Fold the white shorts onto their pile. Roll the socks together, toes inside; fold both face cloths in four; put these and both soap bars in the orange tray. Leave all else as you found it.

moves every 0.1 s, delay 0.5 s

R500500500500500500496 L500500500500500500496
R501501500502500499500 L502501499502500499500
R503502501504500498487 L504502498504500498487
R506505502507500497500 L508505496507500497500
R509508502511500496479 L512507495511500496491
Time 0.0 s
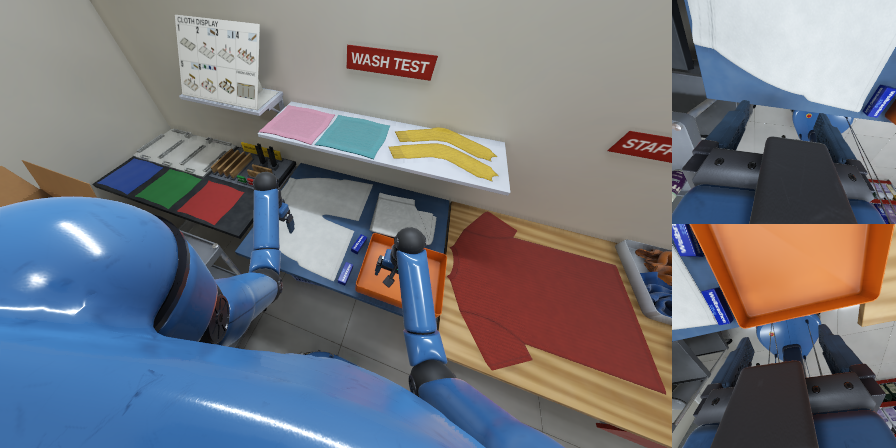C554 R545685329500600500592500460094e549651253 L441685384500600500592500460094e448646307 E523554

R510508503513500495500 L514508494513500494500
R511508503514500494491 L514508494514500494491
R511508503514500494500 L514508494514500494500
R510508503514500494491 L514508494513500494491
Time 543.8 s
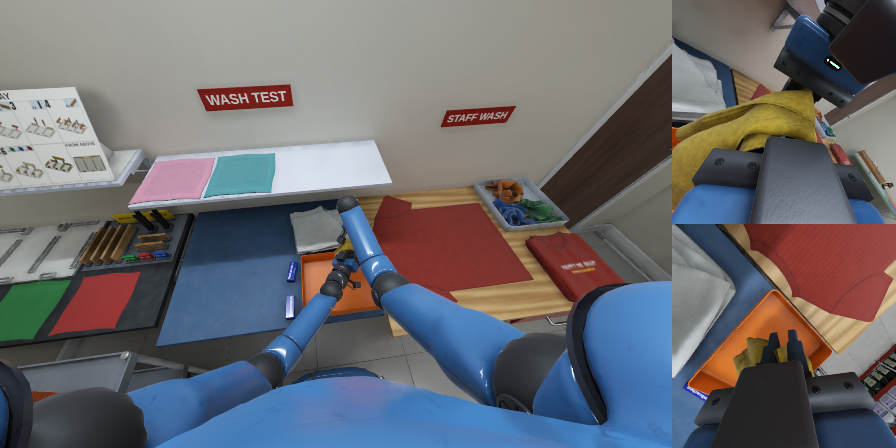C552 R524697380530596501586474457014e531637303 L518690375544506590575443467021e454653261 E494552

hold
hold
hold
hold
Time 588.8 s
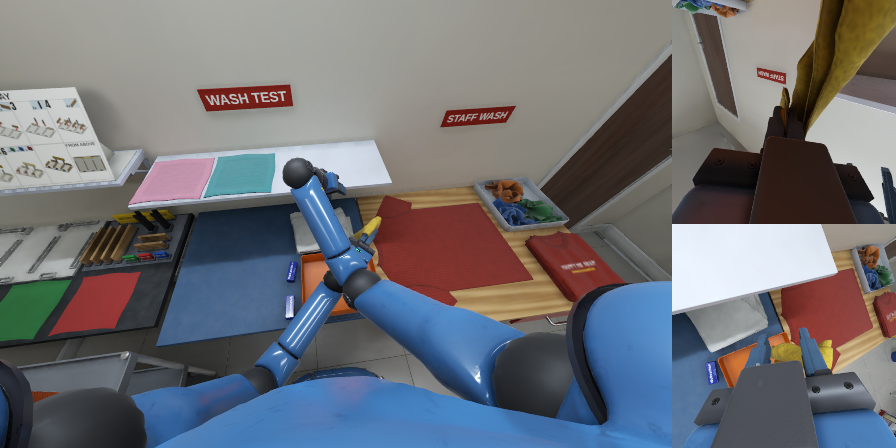C552 R498634388541576550590458491042e512631303 L530659368557503582419484557007e451655254 E494552

R531482501499488505504
R536483501499486507500
R539486500499485507500
R539491499498484507500
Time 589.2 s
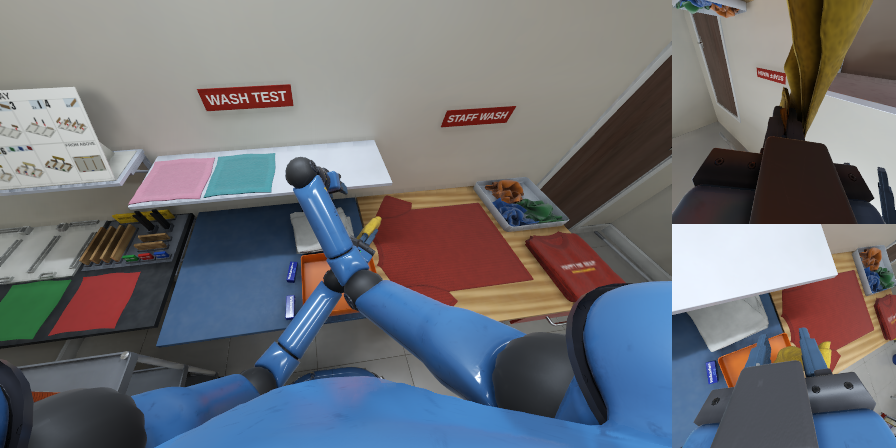C552 R500633388538577551591459494042e514632302 L530659368557503582419484557007e451655254 E494552

R538498498498484508500 L499498500
R538502498499484508500 L497495500501500499500
R538506497499484507500 L496493499501499499500
R537509496499484507500 L495491499
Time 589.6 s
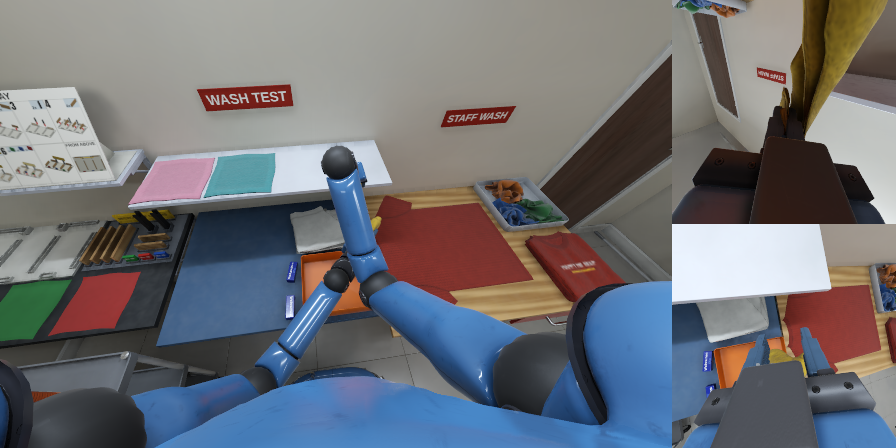C552 R514626388520580556594468512046e523635304 L530659368557503582419484557007e451655254 E494552

R536511494498484508500 L494489499501499500500
R534513494498484508500 L493487499502499499500
R533516493499486507500 L493486499502499499500
R532521492499488506500 L492486499502499499500
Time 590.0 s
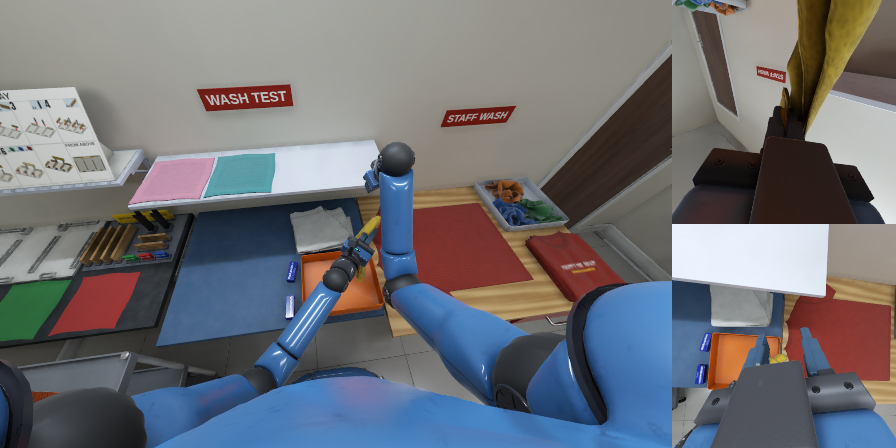C552 R531626387496583556591479536046e538638304 L529658368557502582419485556007e451655254 E494552

R530527491499489505500 L490485499502499498500
R528532491499489504500 L490483499502498498500
R525534490499490504500 L490482499502498499500
R520530492500492504500 L491485500502498499500
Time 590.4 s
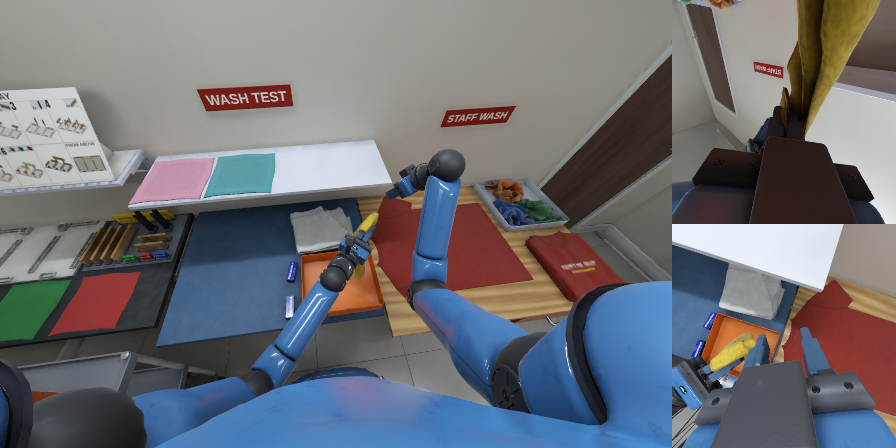C552 R545630385476582552582489556046e553641301 L527654368556500583418484555007e449655253 E494552

R515525493500495503500 L493489500
R509515496499497501500 L496493499
L498497499501500500500
hold
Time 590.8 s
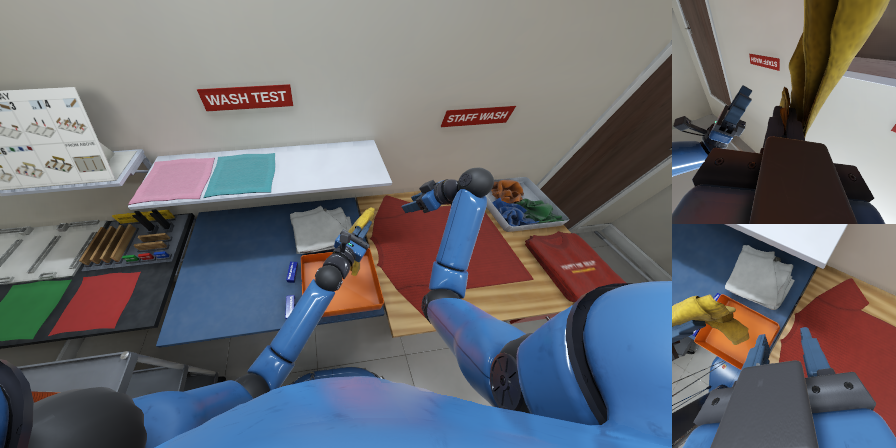C552 R560644381459580543570497572046e563643295 L523646367554497584416485553007e448656251 E494552

hold
hold
hold
hold
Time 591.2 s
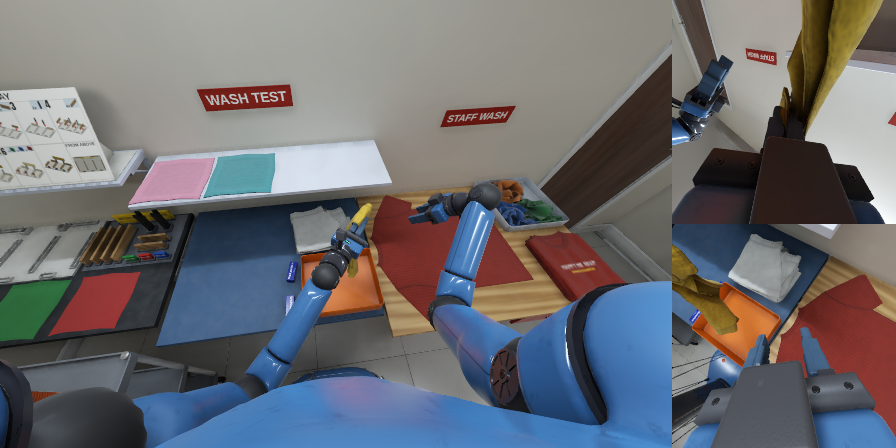C552 R566653379452578540564500577046e566645291 L520642367552495585416485551007e447656250 E494552

hold
hold
hold
hold
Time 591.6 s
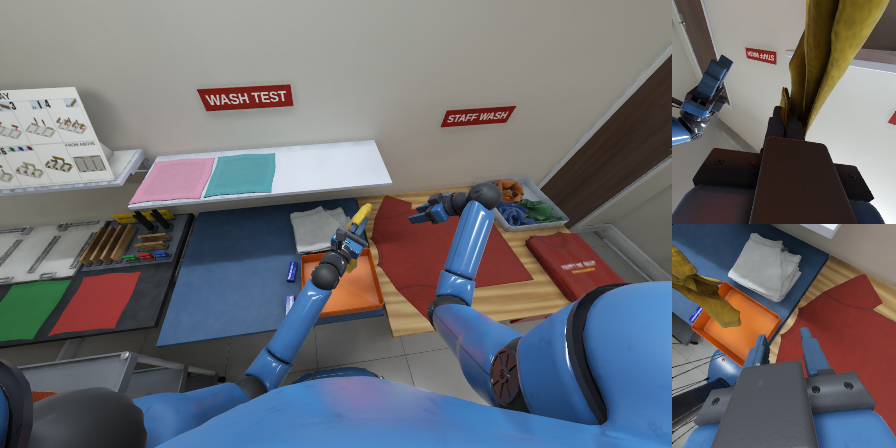C552 R566653379453579540564500577046e566645291 L520642367553494585416484551007e447656250 E494552

L501499500505499509500
L501499500512498520500
L500500499517498528500
L500500499520498533500
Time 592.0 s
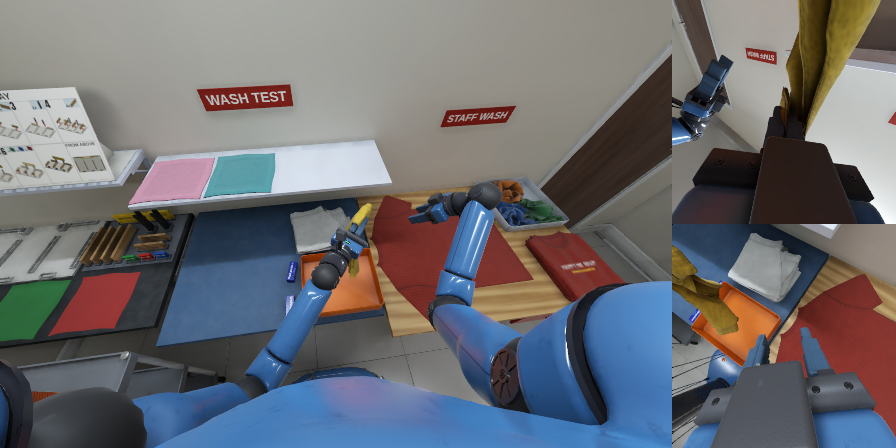C552 R566653379453579540564500577046e566645291 L520642367553494585416484551007e447656250 E494552

L500500500521498535500
L500500500522498536500
L500499500522498536500
L500499500522497536500
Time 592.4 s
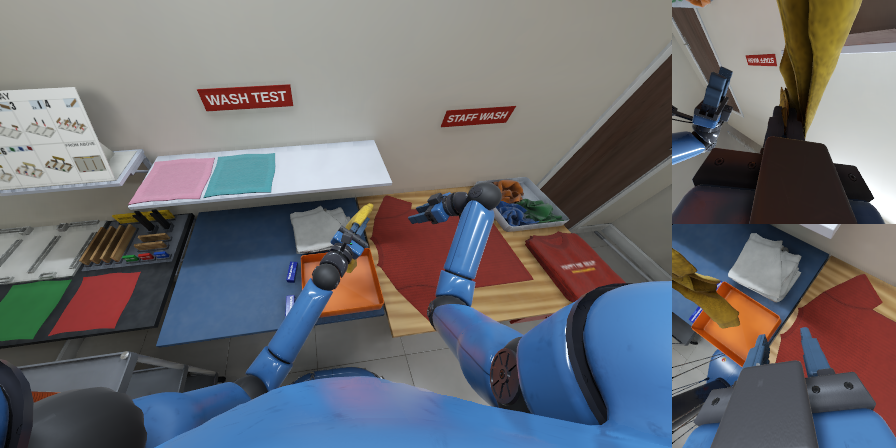C552 R566653379453579540564500577046e566645291 L520642367552494585420461546007e447656250 E494552

L500500500522497537500
L500500499521498537500
L500499499521498536500
L500500500522498536500
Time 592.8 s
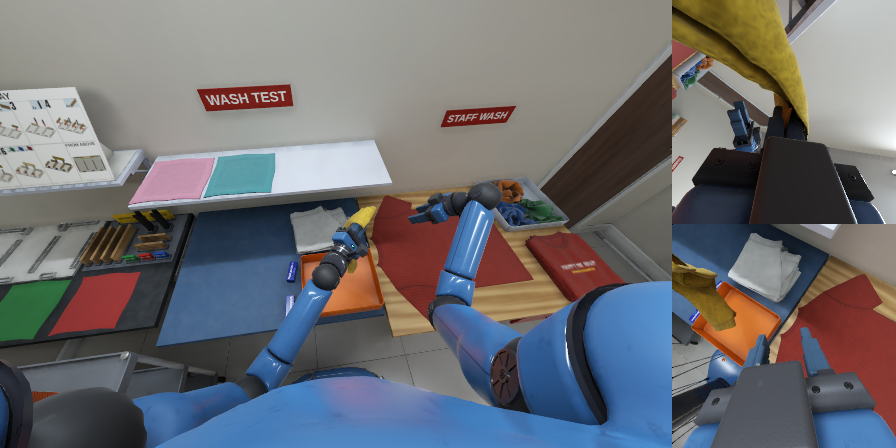C552 R566653379453579540564500577046e566645291 L520642367552494585454414523007e447656250 E494552

L500500500522498536500
L499499500522497536500
L500499500522497536500
L500500499521498536500
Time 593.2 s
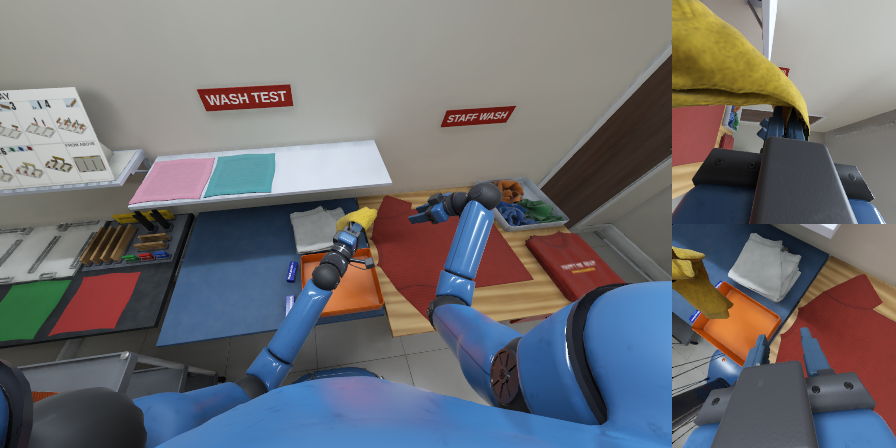C552 R566653379453579540564500577046e566645291 L520642367552495585507401490007e447656250 E494552

L500500499521498537500
L500500500521498536500
L500499500519498530500
L499499500514498523500
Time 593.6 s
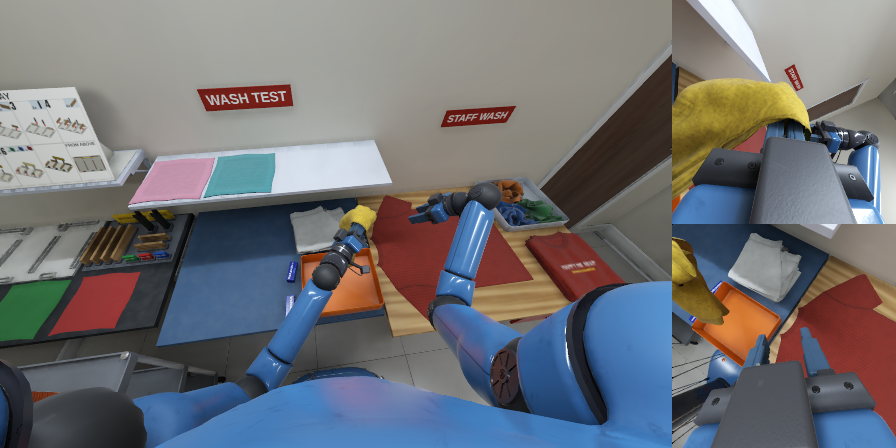C552 R566653379453579540564500577046e566645291 L520642367552494585557428461007e447656250 E494552

L500500500507499513500
hold
hold
L500500499501500500500
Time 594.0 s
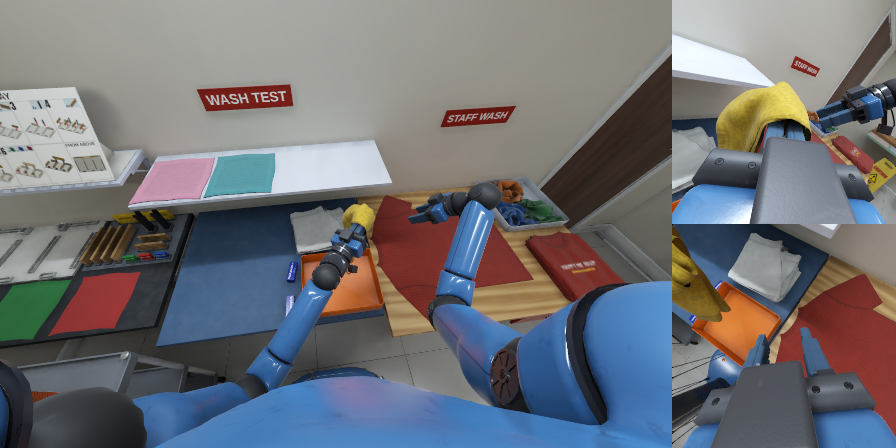C552 R566653379453579540564500577046e566645291 L520642367552495585584483448007e447656250 E494552

hold
hold
hold
hold
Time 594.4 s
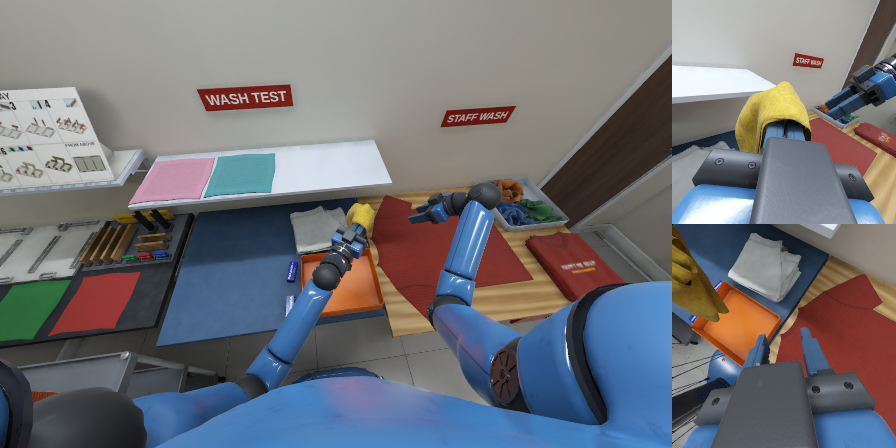C552 R566653379453579540564500577046e566645291 L520642367552495585585501448007e447656250 E494552

L499499501
hold
hold
hold
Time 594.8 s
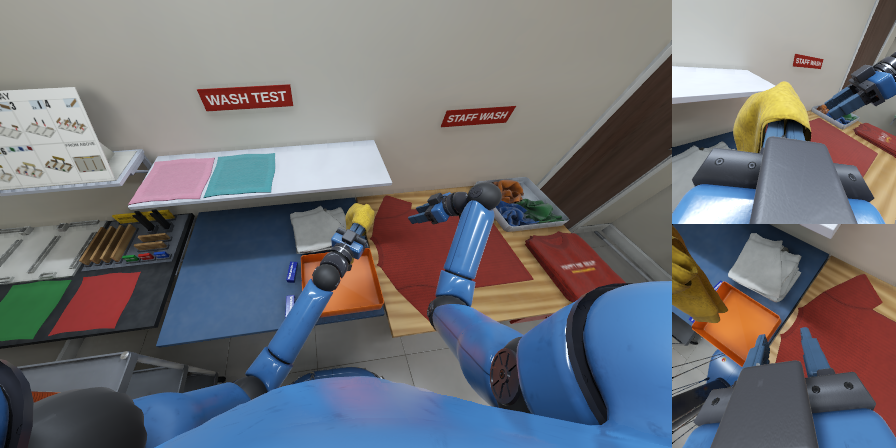C552 R566653379453579540564500577046e566645291 L520642367552494585585502448007e447656250 E494552

hold
hold
hold
hold
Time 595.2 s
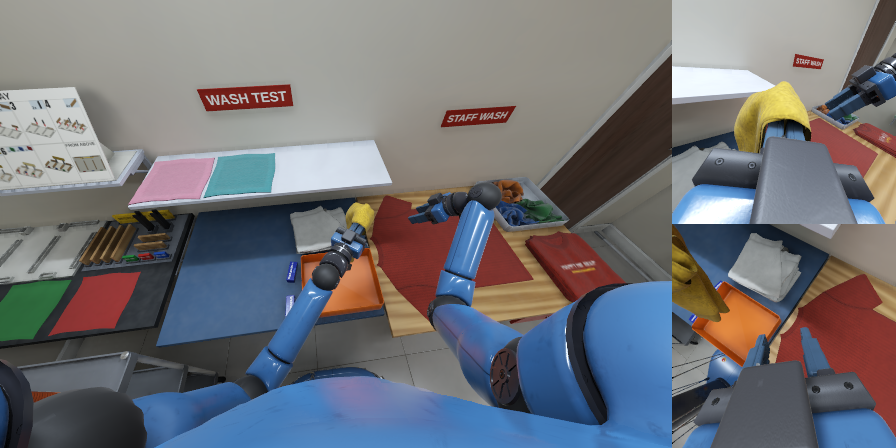C552 R566653379453579540564500577046e566645291 L520642367552494585586502448007e447656250 E494552

hold
hold
hold
hold
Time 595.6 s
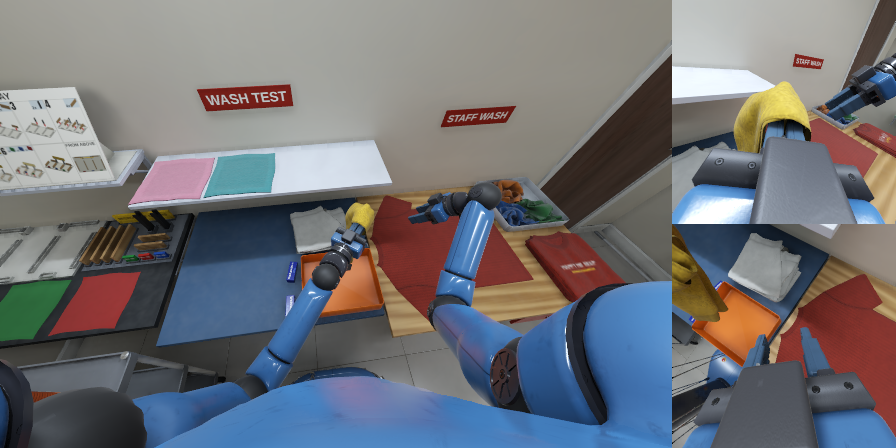C552 R566653379453579540564500577046e566645291 L520642367552494585586502448007e447656250 E494552

L500500500505500509500
L500500500511499519500
L499499500516498527500
L500499499519498532500
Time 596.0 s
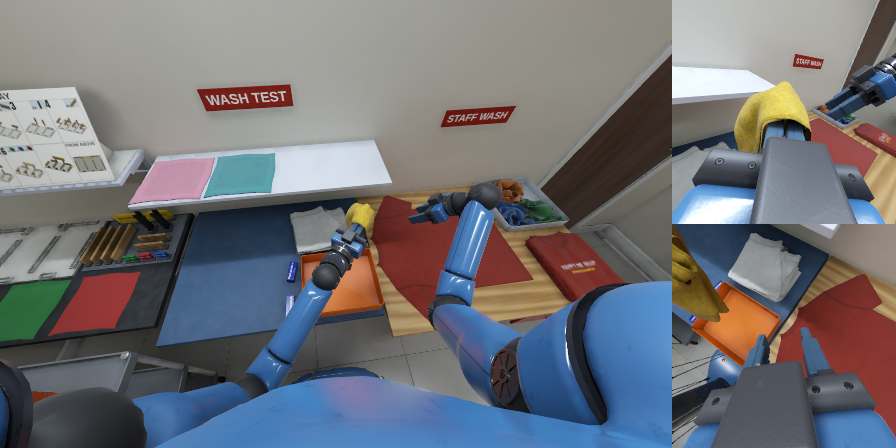C552 R566653379453579540564500577046e566645291 L520642367552494585586502448007e447656250 E494552

L500500499521498534500
L500500500521498535500
L500500500521498535500
L500499500521498535500
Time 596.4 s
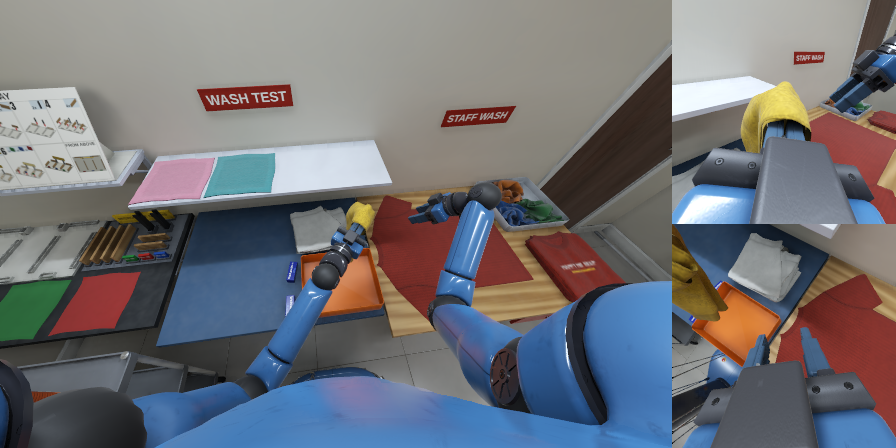C552 R566653379453579540564500577046e566645291 L520642367552495585584524451007e447656250 E494552

L499500500521497535500
L500500500521497535500
L500500499521498535500
L500499500521498535500
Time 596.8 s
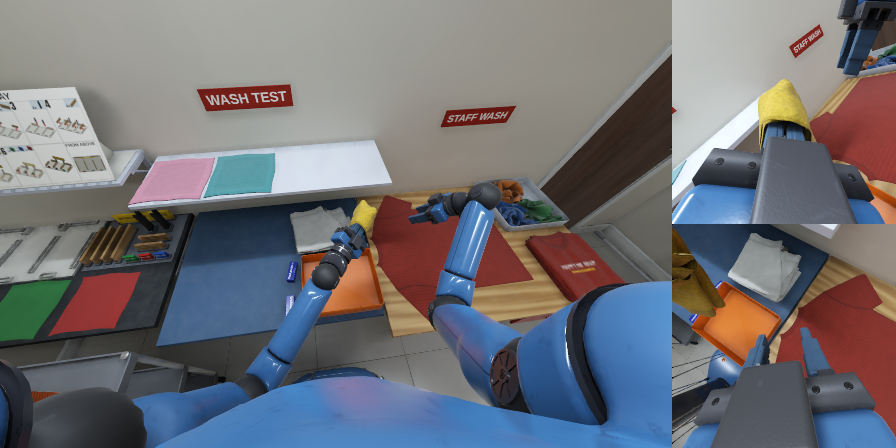C552 R566653379453579540564500577046e566645291 L520642367552495585558576469007e447656250 E494552

L500499500521498535500
L500500500521498535500
L499500500521498535500
L500500500521498535500
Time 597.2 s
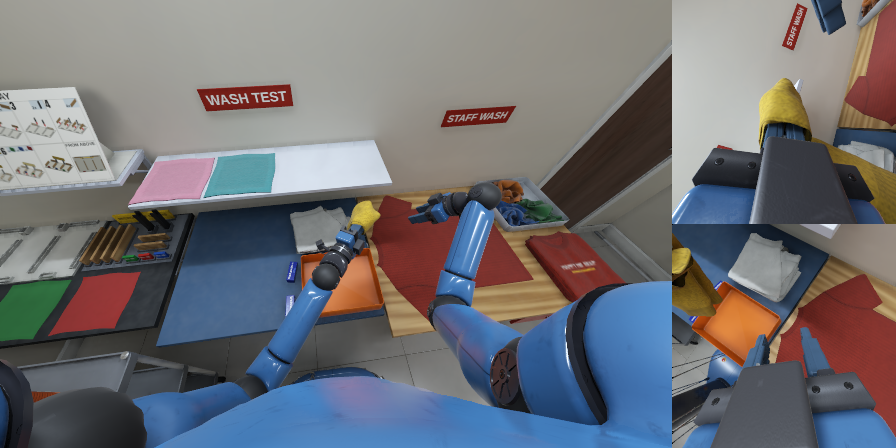C552 R566653379453579540564500577046e566645291 L520642367552495585510600500007e447656250 E494552

L500499499521498535500
L500499499521498534500
L500500500518498529500
L500500500513498522500
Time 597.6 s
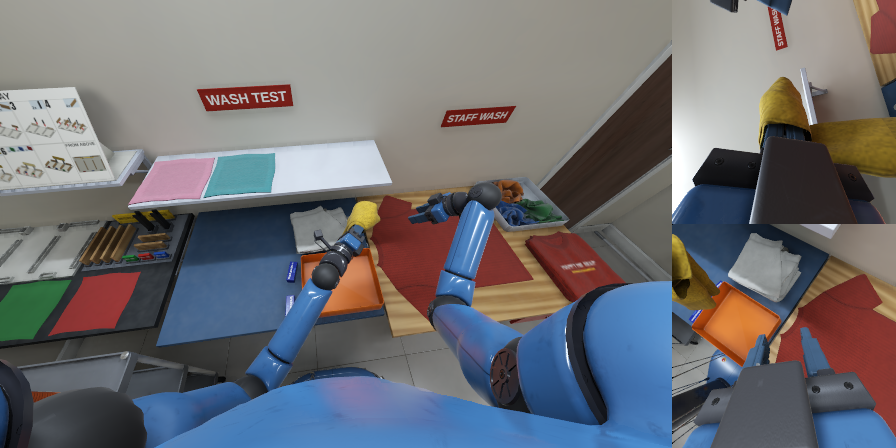C552 R566653379453579540564500577046e566645291 L520642367552495585458585531007e447656250 E494552

L500499500507499512500
hold
L500500500501500501500
L500500499
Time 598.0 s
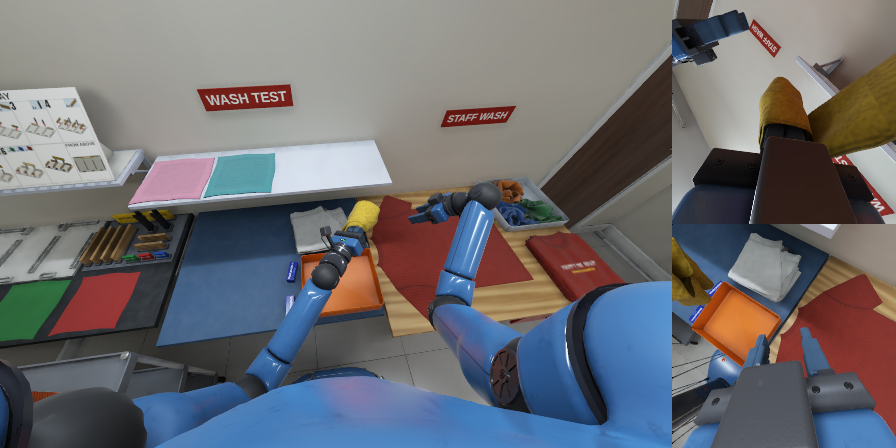C552 R566653379453579540564500577046e566645291 L520642367552495585423540550007e447656250 E494552

hold
hold
hold
hold
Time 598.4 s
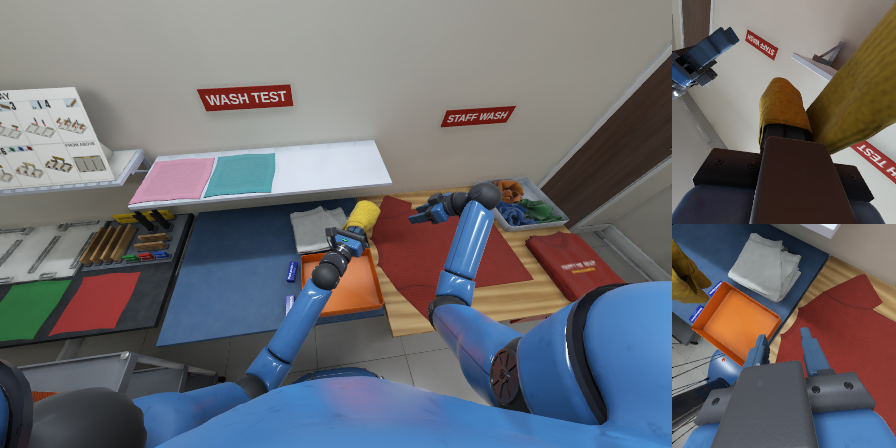C552 R566653379453579540564500577046e566645291 L520642367552495585417523552007e447656250 E494552

hold
hold
hold
hold
hold
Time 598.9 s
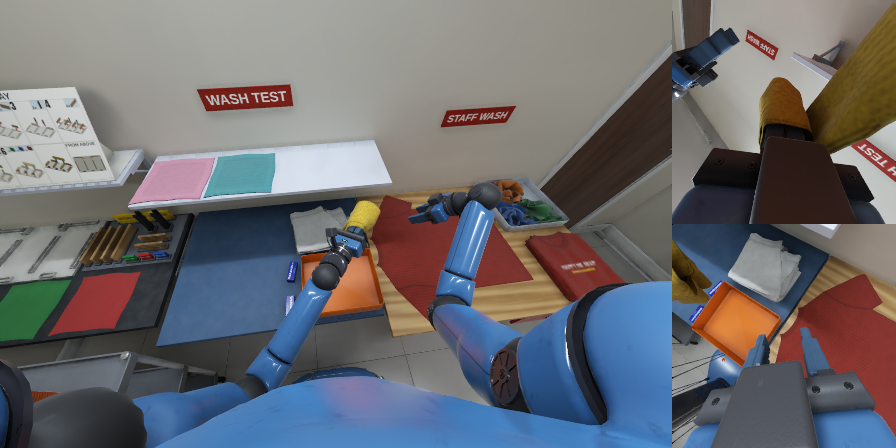C552 R566653379453579540564500577046e566645291 L520642367552494585417522552007e447656250 E494552

L500500500502499505500
L500501500504498509500
L500501500506498511500
L499502500506498512500
L499503500506498512500
L499503500507497512500
L499504499507497513500
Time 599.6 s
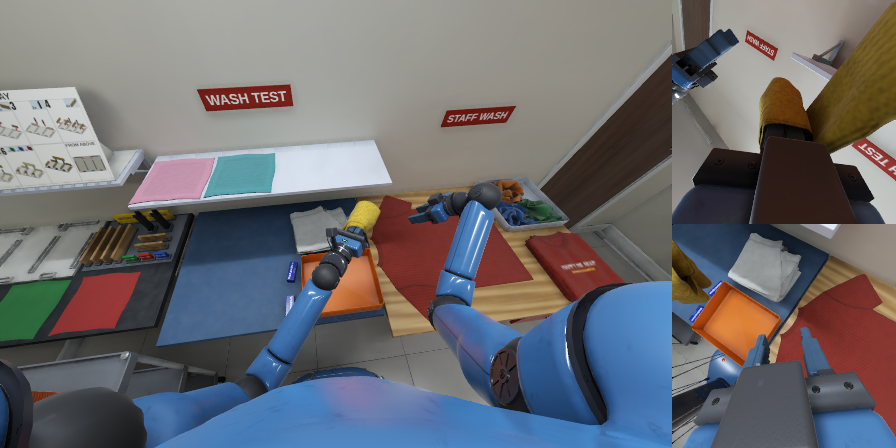C552 R566653379453579540564500577046e566645291 L520642367552495586416519552007e447656250 E494552

L500505499506498513500
L500505500506498513500
L499505500507497514500
L498507500507497515500
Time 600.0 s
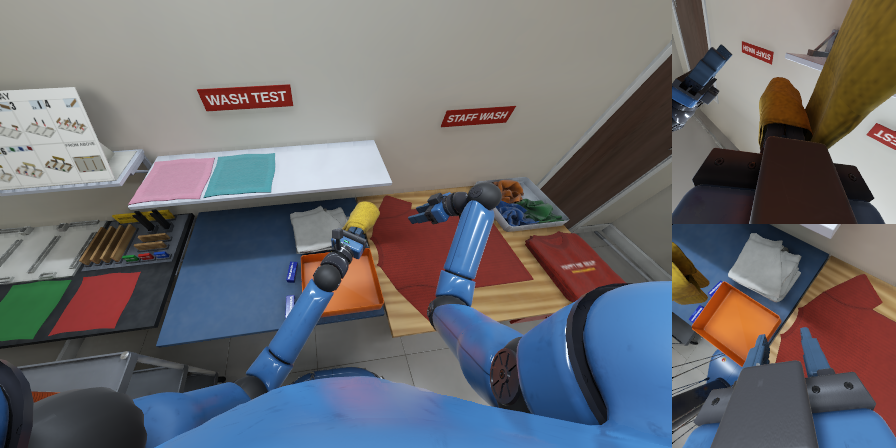C552 R566653379453579540564500577046e566645291 L520643367550496587413500550007e447656250 E494552

L498508500506498515500
L499509500506498515500
L499509499507498515500
L498510499507498516500
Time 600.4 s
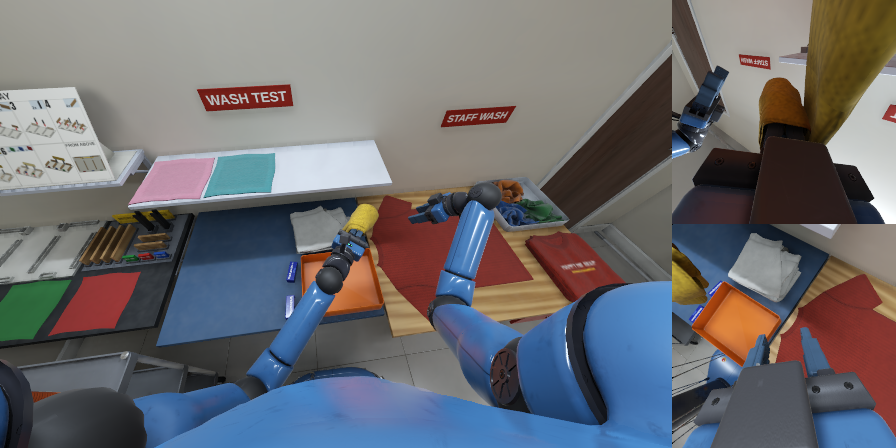C552 R566653379453579540564500577046e566645291 L519645367547497588414477545007e447656250 E494552

L498511500507498516500
L498511500507498516500
L498511500506498516500
L498513500506498517500
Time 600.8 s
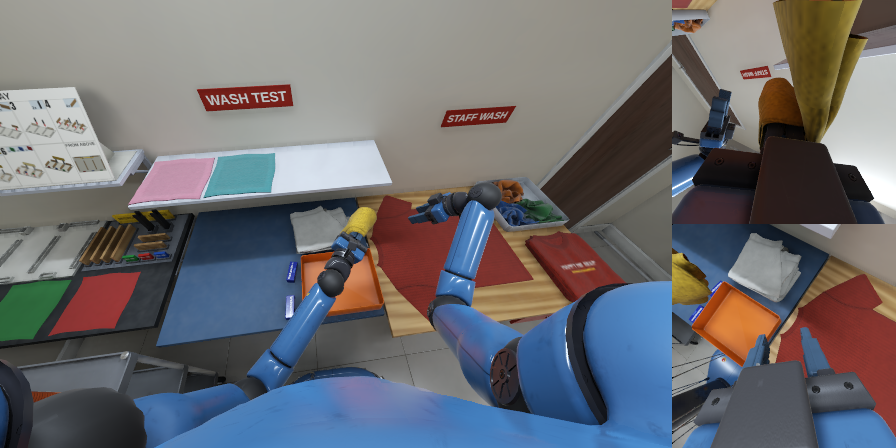C552 R566653379453579540564500577046e566645291 L519649367544498590420454538007e447656249 E494552

L498513500507498517500
L498514499506498517500
L498514499506499517500
L498514500506499517500
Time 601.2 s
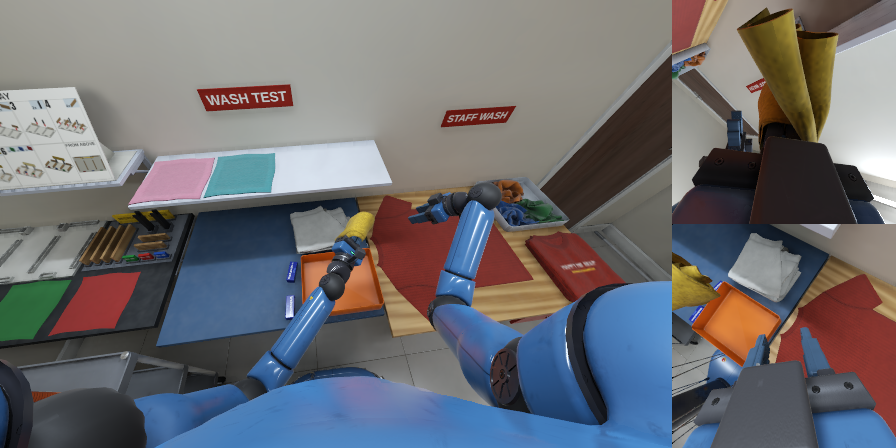C552 R566653379453579540564500577046e566645291 L518654367542498591433431529007e447656249 E494552

L497514500506499517500
L497514500506499517500
L497514500507500518500
L498514500507500518500
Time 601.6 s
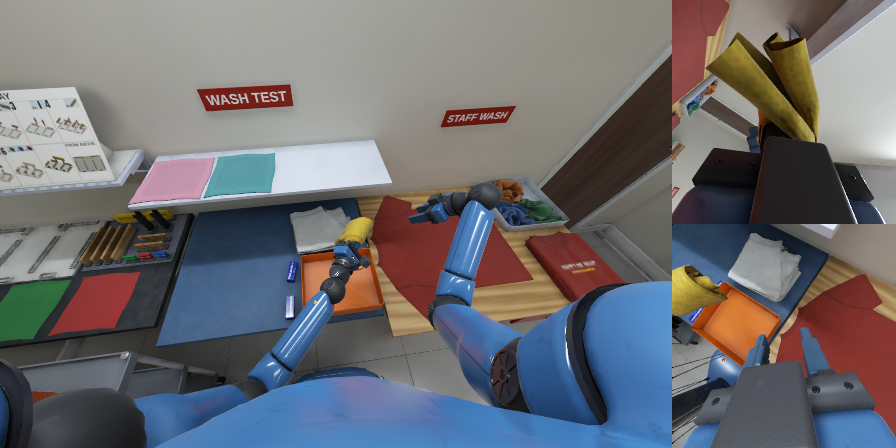C552 R566653379453579540564500577046e566645291 L517660367539500592453414520007e447656249 E494552

L498514500506500517500
L498513500506500516500
L498514500506500517500
L498513500505501517500
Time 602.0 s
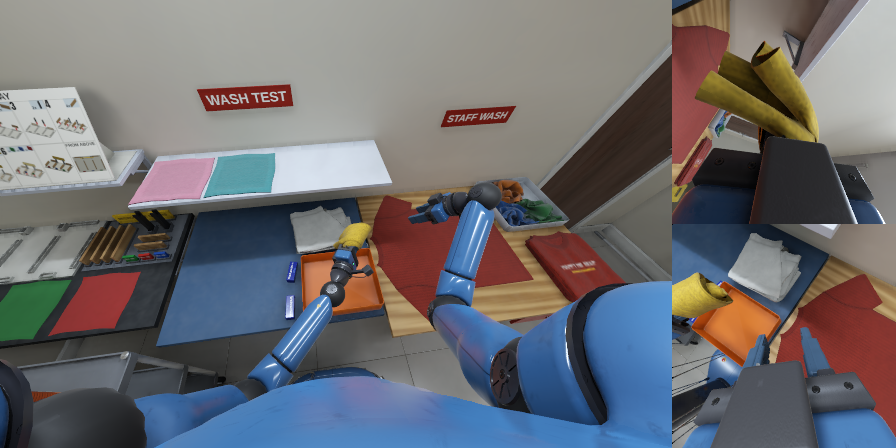C552 R566653379453579540564500577046e566645291 L516666367538501593477403511007e447656249 E494552

L498512500505501516500
L498512499506501516500
L498511499506501516500
L498511500506502515500
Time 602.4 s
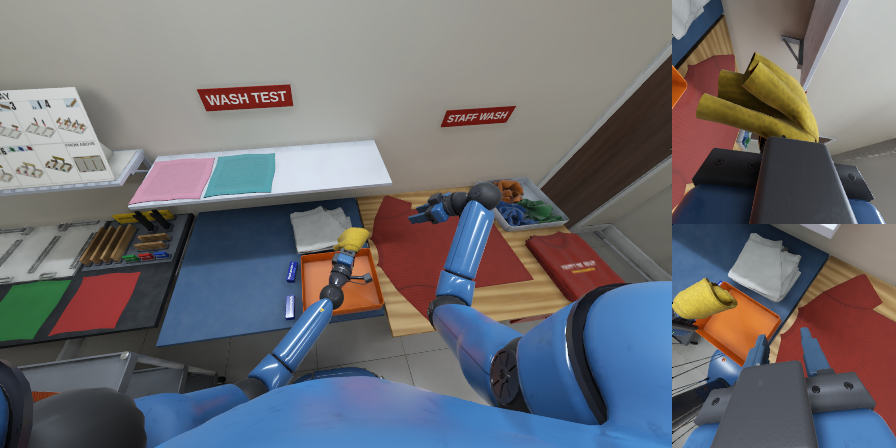C552 R566653379453579540564500577046e566645291 L515673367537502593504400500007e448656249 E494552

L498510500506502514500
L498509500505501514500
L498509500505501514500
L499508500506502514500
